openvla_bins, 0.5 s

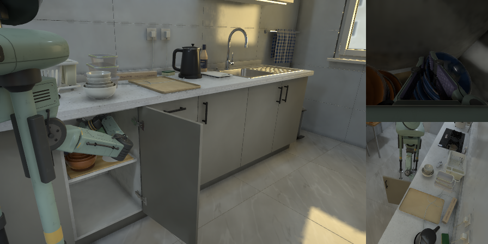R -649 88 1390, -90 44 -2, -29 -56 77, 9. Base. Camera 1150, 2 -94 -34

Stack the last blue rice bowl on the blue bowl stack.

128 128 128 128 128 128 53 128 128 128
